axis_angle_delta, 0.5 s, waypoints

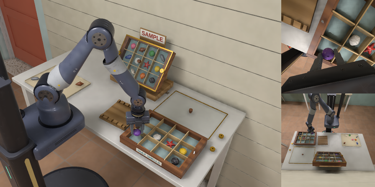R 296 -320 877, 1 1 -100, 70 -71 0, 39. Base. Camera -460 -880 1840, 64 47 -61, 61 -79 3

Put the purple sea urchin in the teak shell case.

position: 0.0 0.2 -0.2; rotation: -0.99 -0.06 -0.13 0.2; gripper: 3.5
base: 0.0 0.0 0.0
